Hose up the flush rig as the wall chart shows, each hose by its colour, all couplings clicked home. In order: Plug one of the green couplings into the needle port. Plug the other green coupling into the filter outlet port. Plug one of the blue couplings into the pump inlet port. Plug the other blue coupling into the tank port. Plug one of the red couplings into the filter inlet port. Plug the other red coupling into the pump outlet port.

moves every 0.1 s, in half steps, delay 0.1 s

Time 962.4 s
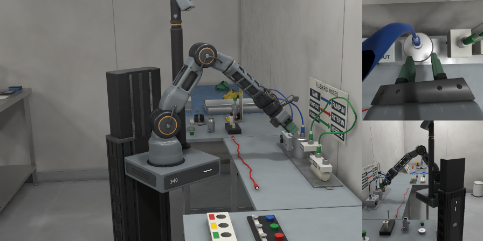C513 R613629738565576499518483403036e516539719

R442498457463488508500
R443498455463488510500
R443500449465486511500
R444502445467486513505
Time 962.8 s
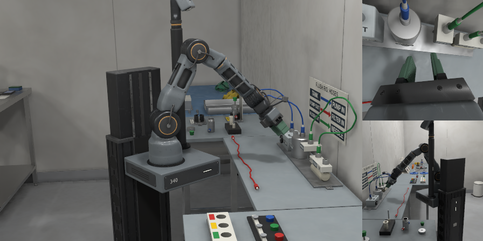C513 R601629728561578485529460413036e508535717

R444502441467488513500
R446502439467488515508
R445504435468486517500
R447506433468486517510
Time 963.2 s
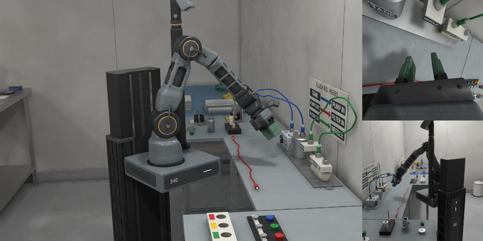C513 R589629715555579472542445428044e501532713

R449506433470486519500
R451506430470488521504
R453508428470488521500
R457510430472486521503
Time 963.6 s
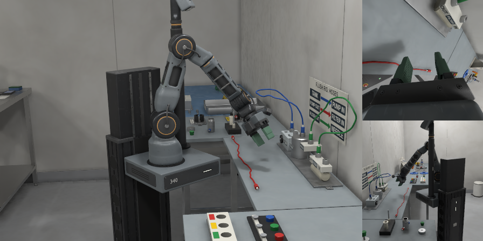C513 R578630701547579460558438446052e497530710

R459512430472486523500
R461512431472486525500
R465512433474488525500
R468514435476488526500
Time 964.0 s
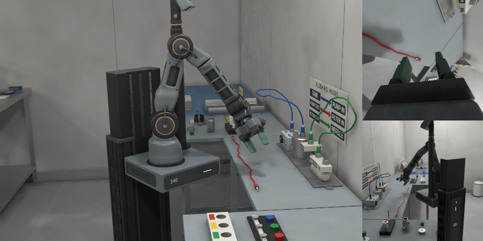C513 R570633686538577449573441465055e496530708

R472516438476488526500
R474518440477488528500
R478518444477490530500
R483518447479490530500
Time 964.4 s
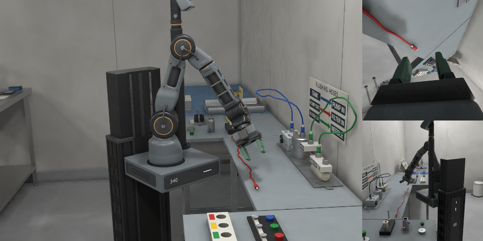C513 R564637673526575439587454481055e500531706

R485520451481490530500
R488520455481490532500
R492522459483492534500
R497524464485492534500
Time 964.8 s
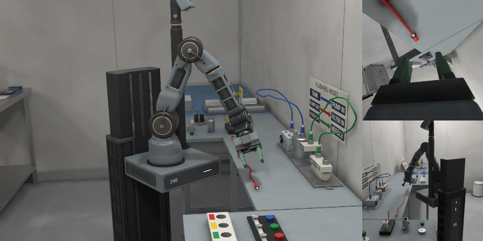C513 R561641663513571431597475493055e509534703

R501524470487492531500
R502522476489494529500
R504518483492496525500
R505514489496496517500
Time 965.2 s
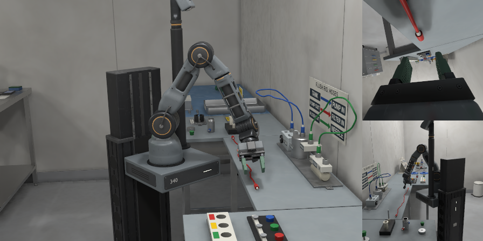C513 R562646658502567426600496499055e518539701

R503508494499498508500
hold
hold
hold
R502510496500500500479
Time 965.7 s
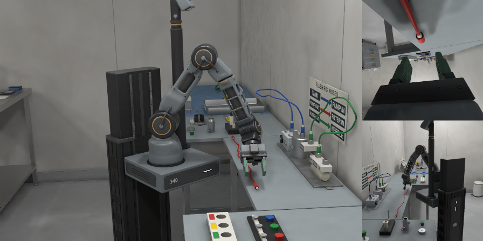C513 R562647657500567426600500500055e519540700

R503520492500498500500
R505530489502496500500
R501534492
R500534496
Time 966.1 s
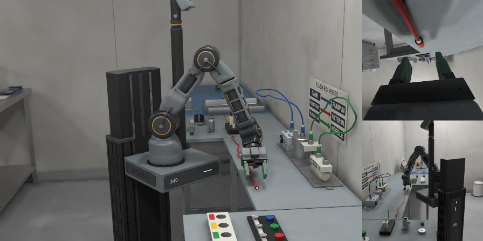C513 R563652656501567426600500501048e524543699

R502532500500498498500
R502524500
R500516500
R498508500
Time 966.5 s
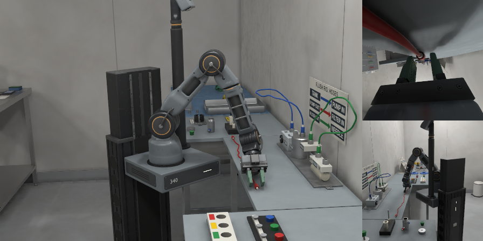C513 R563658655502567426600499502034e528547698

hold
hold
R500504500500500500466
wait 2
R500504500502500500500
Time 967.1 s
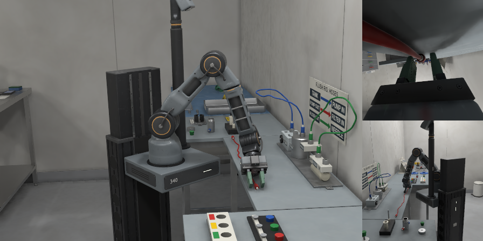C513 R563658655502567426600499502034e528547698

hold
hold
hold
hold
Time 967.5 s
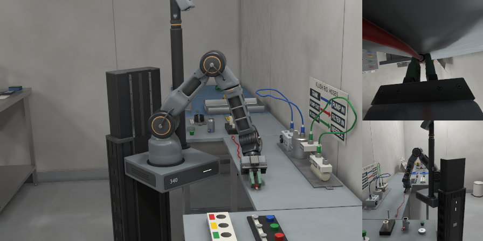C513 R562658655502567426600500502014e528547698

hold
hold
R502486500501502494500
R502470500505504487500
R502460502510508479500
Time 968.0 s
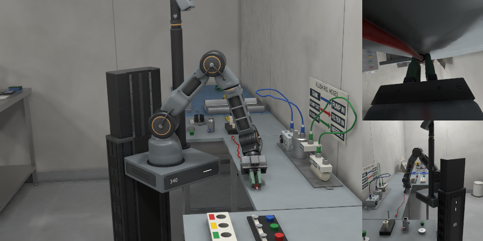C513 R563656655503568427600497501014e525544698

R506458503513510471500
R511460505515512468500
R515462505517514468500
R519462506519514470500
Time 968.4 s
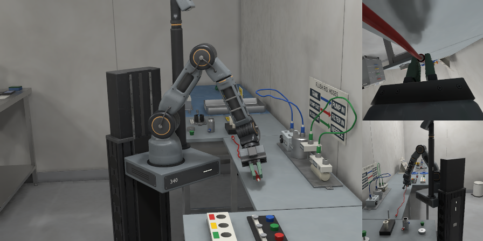C513 R564648656512573433597476492014e514537699

R523464508519514470500
R525466508519516470500
R529468507521518472500
R535468509522518474500
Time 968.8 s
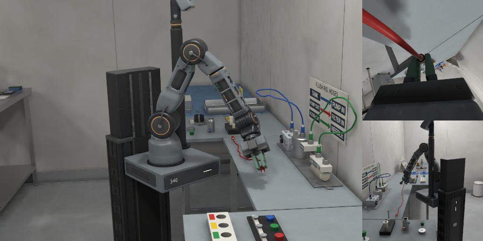C513 R569640658522578442588458477014e507534699

R537470510522518474500
R539472512522518474500
R543474512524520476500
R545476512524520478500
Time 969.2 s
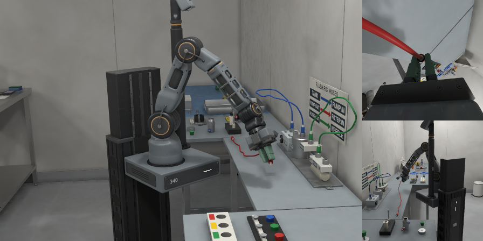C513 R578634660530582451574447458014e505533700

R547480511524520478500
R549482511522520478500
R551482511524522478500
R553484511524522478500
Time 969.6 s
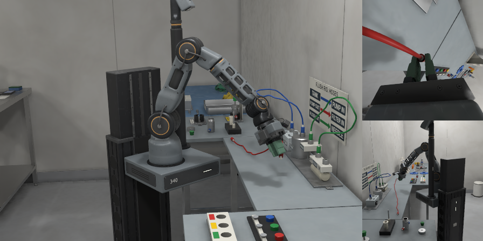C513 R588630662537584460557445438014e507534699

R555486511524522478500
R555490511524520478500
R555492511524520480500
R553494509524522480500
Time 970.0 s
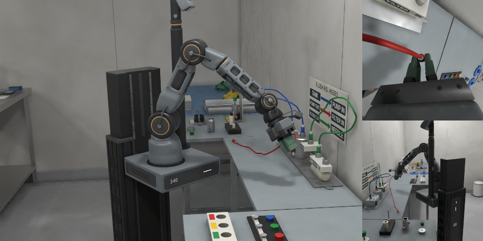C513 R600627665545583468536450421014e511536698

R553496509526522479500
R553498509526520479500
R553500507526518479500
R551502505528518481500
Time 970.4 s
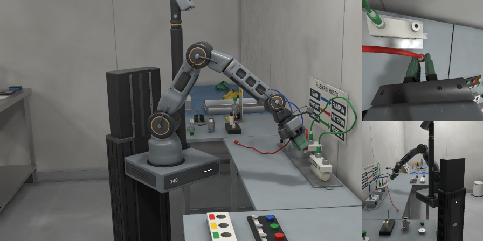C513 R612626667553581475516462409014e517539696

R547502504528518481500
R545504504528518481500
R541508504529516483500
R537508504529514487500
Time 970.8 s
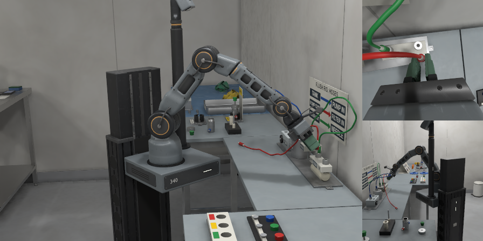C513 R622627667561578484499481402014e523543694

R530506503525512490500
R522506502519510492500
R514504501515506492500
R508502499
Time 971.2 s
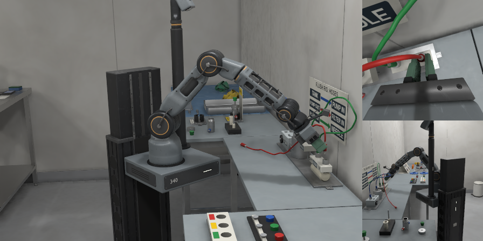C513 R628629668565575492490498401014e526546692

hold
hold
hold
hold
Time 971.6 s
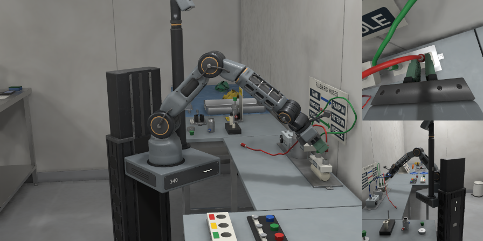C513 R628629668566574493490500401014e526547692

hold
hold
R500510500502502500500
R500522502504502500500
R500524502
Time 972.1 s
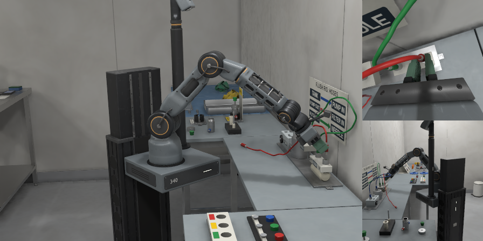C513 R628630668566574493489501401014e527547691

R500518500
R500514500
R500514500
R500514500
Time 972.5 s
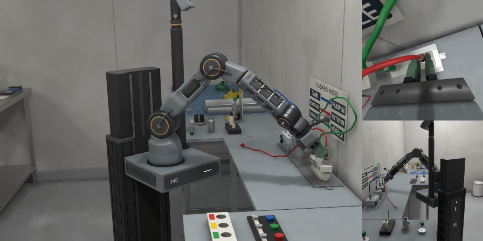C513 R629634668567574494489502401014e528549691

R498518500500498502500
R498530500500498504500
R498538500503500508500
R498546500503500510500
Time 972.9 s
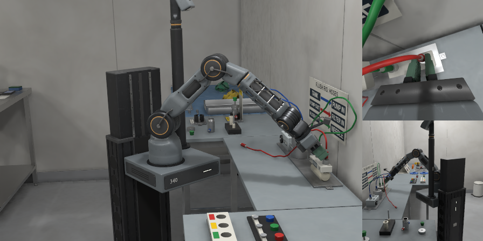C513 R629636668567574494490501401014e530550691

R498556500501500512500
R498550502
R498548502
R498534500503500506500
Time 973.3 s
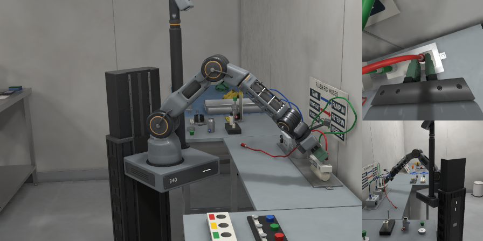C513 R629637668566574493489501401014e530550691

R498518500502500502500
R498506500502498502500
R500498500502498500500
hold
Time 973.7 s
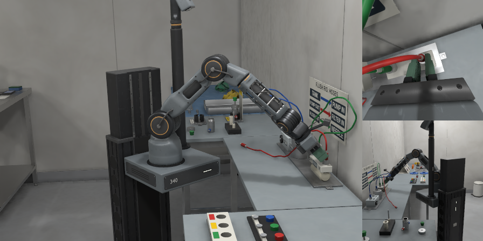C513 R629637668567574494489501401014e529550691

R500496502
hold
hold
R500496500500500500522
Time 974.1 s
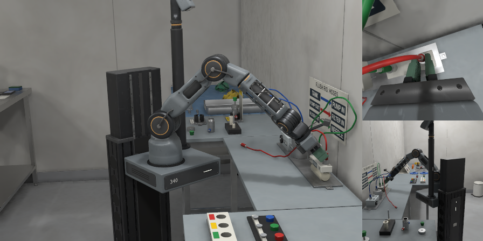C513 R629637668567574494490501401014e529550691

hold
hold
hold
hold
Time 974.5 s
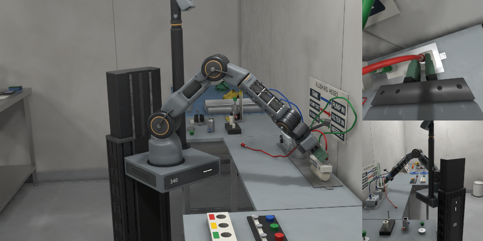C513 R629637668567574494490501401015e529550691

hold
hold
hold
hold
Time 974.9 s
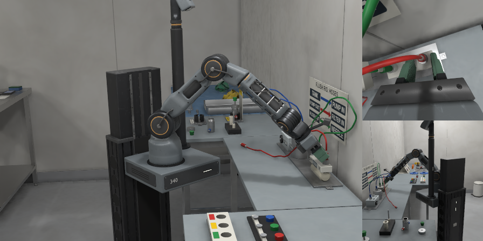C513 R629637668567574494490501401036e529550691

hold
R482498504502500500500
R465496509504500500500
R452492521516502502500
R445494533531502505500
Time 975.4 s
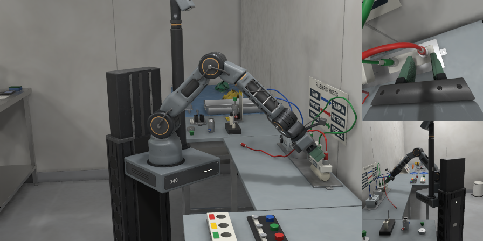C513 R622636670567575498489507401036e525546691

R440494546539502508500
R439494556539504510500
R440496568538504514500
R441496576536504517503
